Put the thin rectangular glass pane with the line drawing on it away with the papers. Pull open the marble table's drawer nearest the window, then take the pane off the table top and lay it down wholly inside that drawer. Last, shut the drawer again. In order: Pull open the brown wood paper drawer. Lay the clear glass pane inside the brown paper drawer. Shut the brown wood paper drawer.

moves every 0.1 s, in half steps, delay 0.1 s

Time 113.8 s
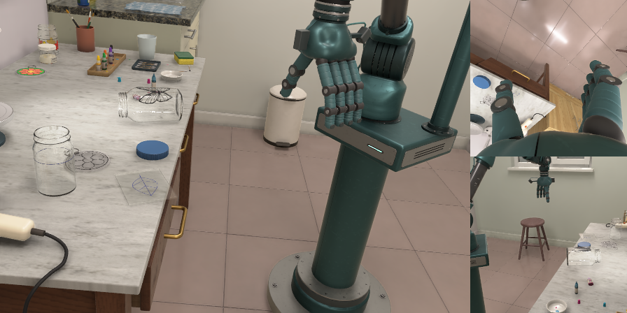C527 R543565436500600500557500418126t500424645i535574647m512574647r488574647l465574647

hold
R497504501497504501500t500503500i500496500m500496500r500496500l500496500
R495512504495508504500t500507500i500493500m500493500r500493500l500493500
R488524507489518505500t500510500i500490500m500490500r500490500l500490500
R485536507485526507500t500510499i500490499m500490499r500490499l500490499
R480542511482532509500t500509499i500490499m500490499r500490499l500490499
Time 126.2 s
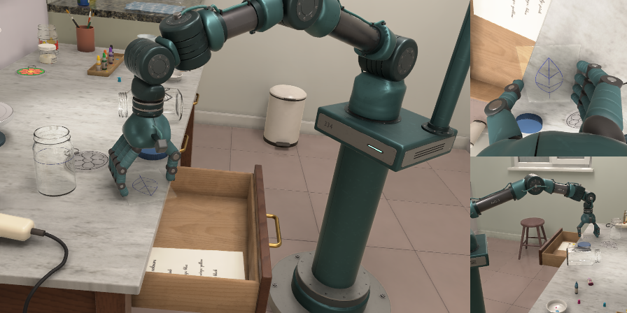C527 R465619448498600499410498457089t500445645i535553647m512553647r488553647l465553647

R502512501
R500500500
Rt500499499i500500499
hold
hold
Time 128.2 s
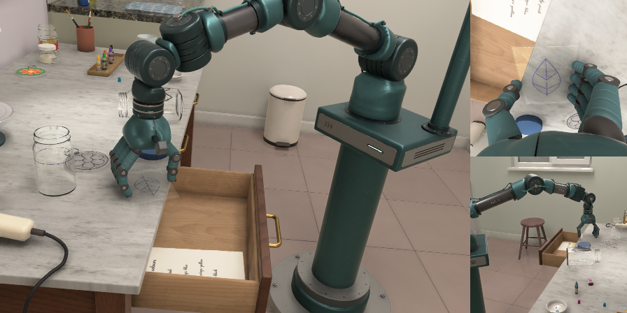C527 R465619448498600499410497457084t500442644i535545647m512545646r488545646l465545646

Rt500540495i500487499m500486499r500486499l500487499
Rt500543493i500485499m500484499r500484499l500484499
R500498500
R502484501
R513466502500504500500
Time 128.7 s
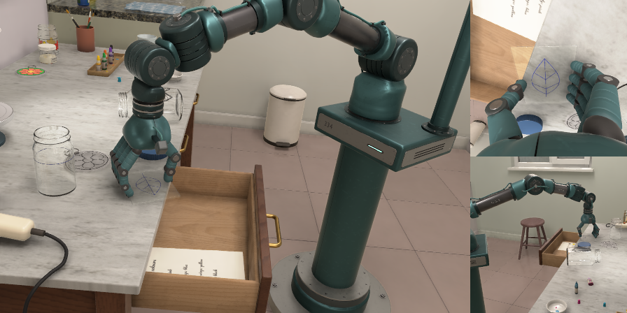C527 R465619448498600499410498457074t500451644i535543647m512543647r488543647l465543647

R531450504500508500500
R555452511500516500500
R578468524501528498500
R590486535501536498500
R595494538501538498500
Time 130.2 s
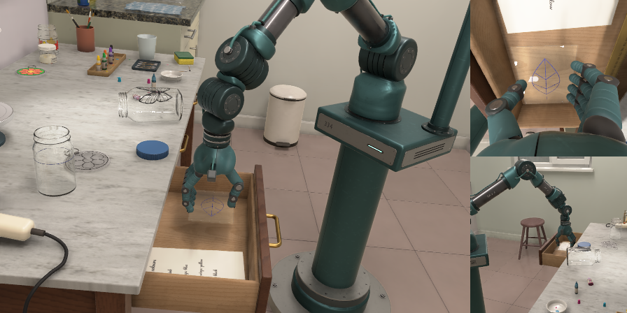C527 R501640461499600501400499503074t500451644i535543647m512543647r488543647l465543647

R500558500499500502500
R500546500
R500532500
R499520502
R500510500
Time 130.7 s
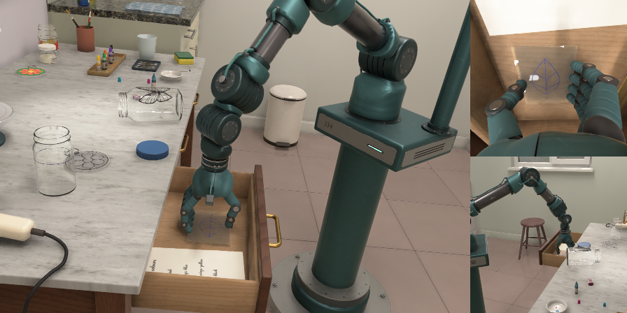C527 R500653461499600500400499503074t500451644i535543647m512543647r488543647l465543647

hold
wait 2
Rt500535494
Rt500527496i500491499m500490499r500490499l500490499
Rt500511500i500499500m500499500r500499500l500499500
R500502500t500499500i500504500m500504500r500504500l500504500
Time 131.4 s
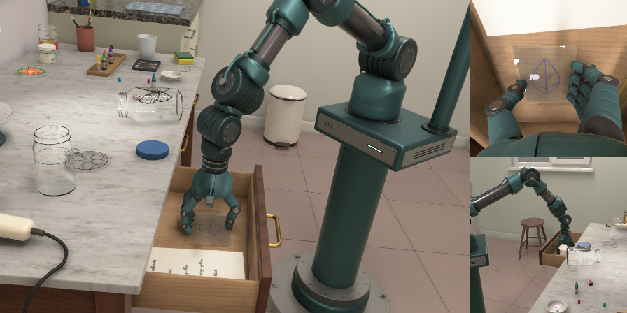C527 R500653461498600500400498503074t500451644i535544647m512544647r488544647l465544647

Rt500497500i500505500m500505500r500505500l500505500
Ri500505500m500505500r500505500l500505500
Rt500496500i500505500m500504500r500503500
Rt500496500m500501500l500501500
Ri500501500
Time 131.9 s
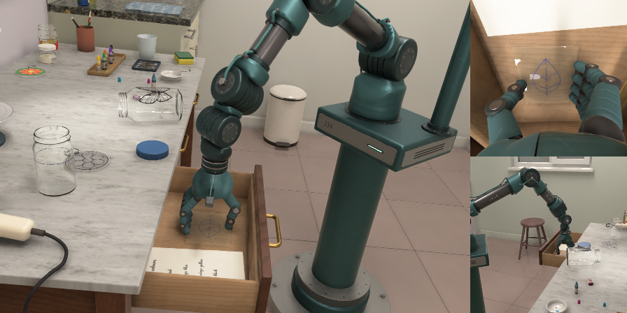C527 R500654461499600500400499503080t500450644i535549647m512549647r488549647l465549647

Rt500497500i500499500
hold
hold
R500486500t500499500
R500466500
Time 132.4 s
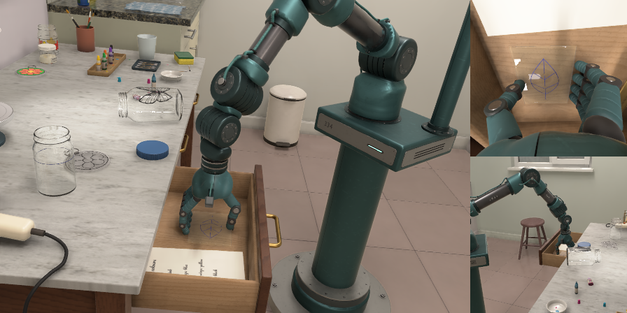C527 R500654461499600500400499503083t500448644i535549647m512549647r488549647l465549647

R500436500t500501500
R500414500
R504396501
R514390505499500502500t500501500
R538400512501500506500
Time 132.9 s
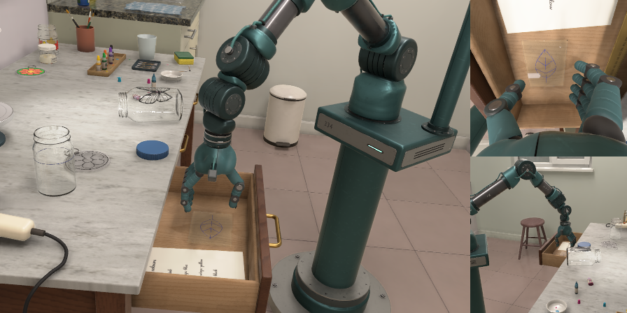C527 R501635462498600500400498503083t500448644i535549647m512549647r488549647l465549647

R565416518502500508500
R591448523502500511500
R605474531500500514500
R613492534501500516500
R614500535501500516500
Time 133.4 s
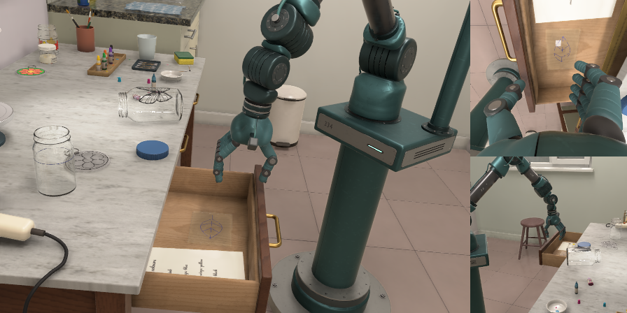C527 R520621467489599500401489503083t500448644i535549647m512549647r488549647l465549647

R614504532501500516500
R613508534501500516500
R608524530501500516500
R593548527501500516500
R566580521501500516500
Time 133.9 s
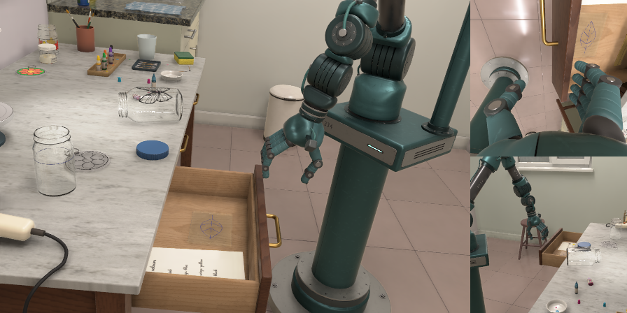C527 R546623475476597501403476503082t500448644i535549647m512549647r488549647l465549647

R534600514501500513500
R508610506500500510500
R494602501500500507500
R486578500499500504500
R478548500
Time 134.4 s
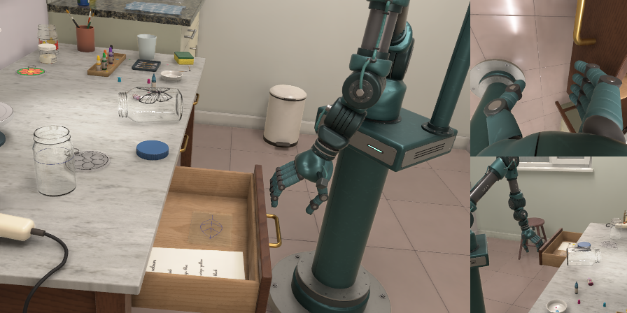C527 R552647477467594501406467503082t500448644i535549647m512549647r488549647l465549647

R483522500
hold
hold
R486500500
R470500501
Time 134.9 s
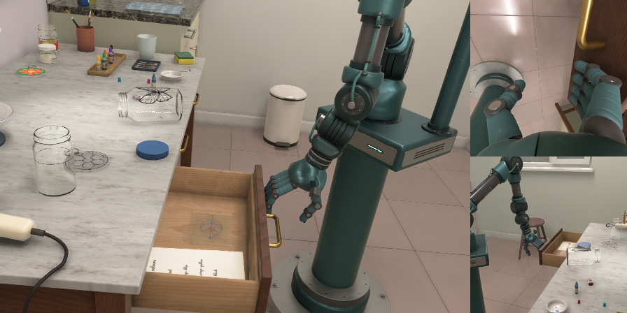C527 R549651477467594501406467503082t500448644i535549647m512549647r488549647l465549647

R453502502501500506500
R438504501500500510500
R417506501500500514500i500501499
R397506502500500517500
R387508503501500520500i500502499m500502499l500502499
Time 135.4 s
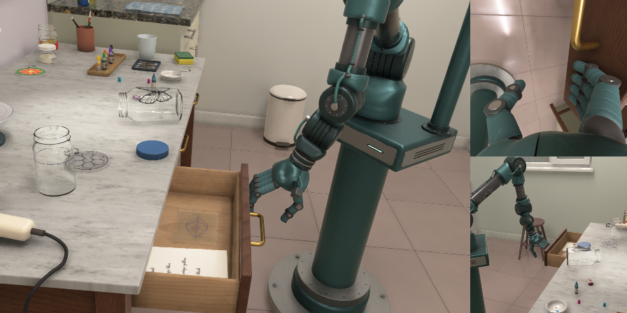C527 R535652478460592501408460503081t500448644i535547647m512547647r488547647l465547647

R382508502501500520500m500503499r500503499l500503499
R382508502500500522500i500503500
R384506503500500522500i500504500m500504500
R382506502500500522500r500504500l500504500
R384506503501500520500r500504500
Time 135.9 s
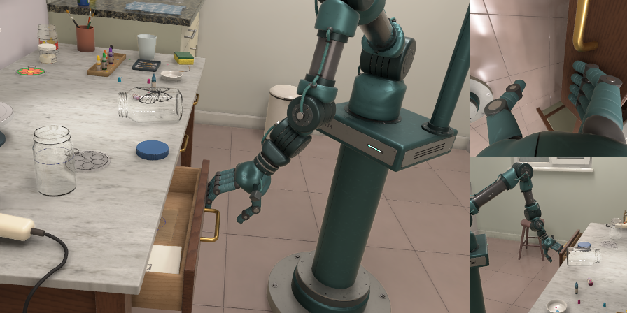C527 R508654478445584502416445503080t500448644i535547646m512547646r488547646l465547646

R397506502500500517500i500505500m500505500
R410504501500500514500r500504500l500504500
R426502502500500510500r500504500l500504500
R438500501i500504500l500504500
R457498499m500504500r500504500
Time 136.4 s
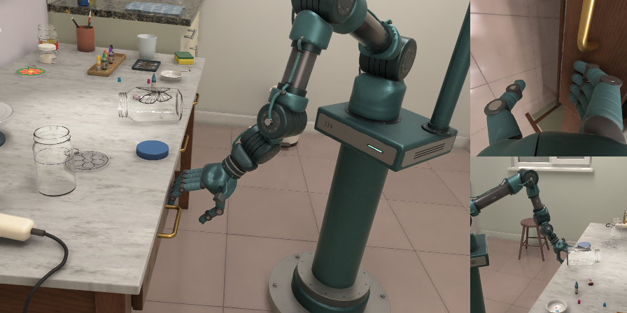C527 R487655479437577502423437502082t500448644i535548647m512548647r488548647l465548647

R471498500i500504500
R484498499i500504500
R488498499
R488498499
R488498499
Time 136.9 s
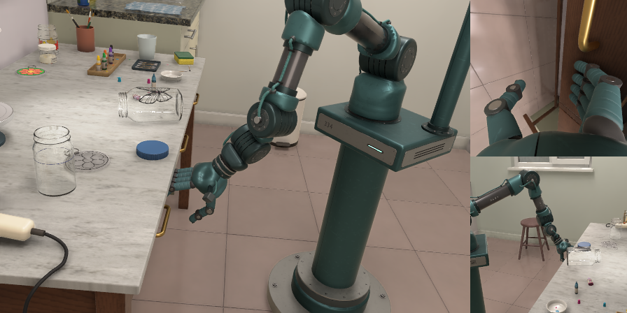C527 R482655479436577502423436502082t500449644i535549647m512549647r488549647l465549647

hold
R491498499
hold
Rm500504499r500503499
hold
R501498498t500497500i500508499m500508499r500508499l500508499
R518496498t500493500i500513499m500513499r500512499l500512499
R540490498t500490500i500518498m500517499r500516499l500517498
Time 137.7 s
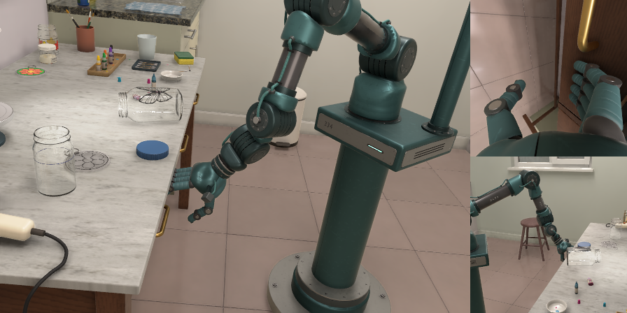C527 R481655479436577502423436502083t500448644i535549647m512549646r488550646l465549647

R564486498t500488500i500516499m500516499r500514500l500515499
R574476498t500487500i500509500m500508500l500509500
R574464498t500488500i500505501m500505501r500506501l500506501
R567454497500500500500t500487500i500504501m500506501r500506501l500504502
R566450496t500492501i500505501m500504501l500504501
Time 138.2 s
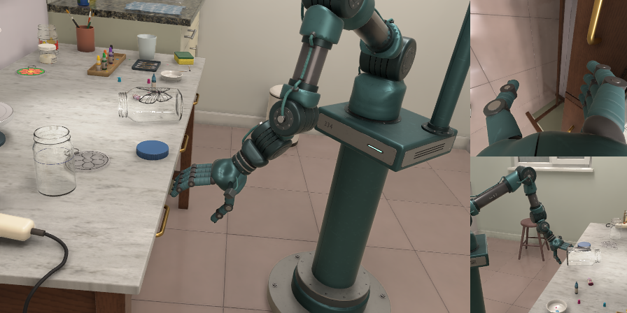C527 R495651479436577502423436502116t500435645i535569646m512569646r488568646l465569646

R554452498t500493500m500503500r500503500l500503500
R543460501t500496499l500502500
R527476499t500497499m500501500
R513490499
hold
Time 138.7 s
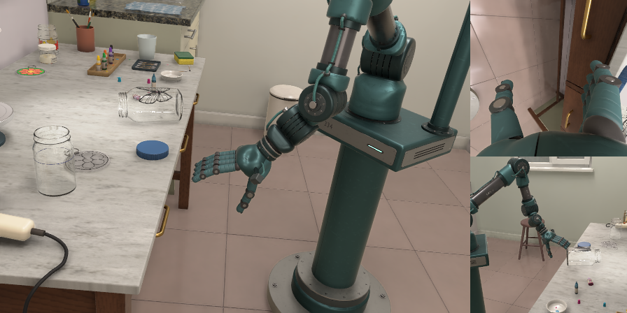C527 R507640478436577502423436502126t500425645i535574647m512574646r488573646l465574646

hold
hold
hold
hold
hold
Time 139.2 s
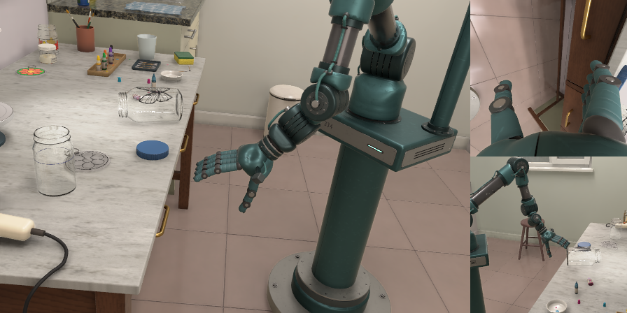C527 R508640478436577502423436502126t500423644i535574647m512574646r488573646l465574647

hold
hold
hold
hold
hold
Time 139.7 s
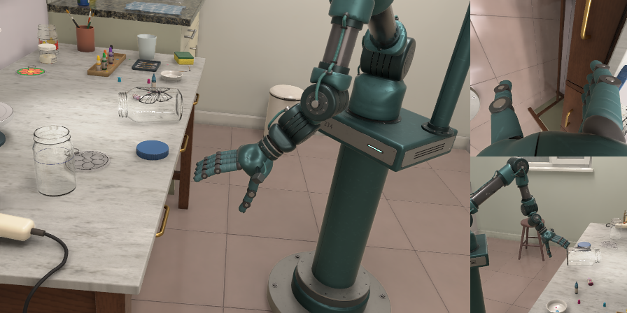C527 R508640478436577502423436502126t500423644i535574647m512574646r488573646l465574647

done
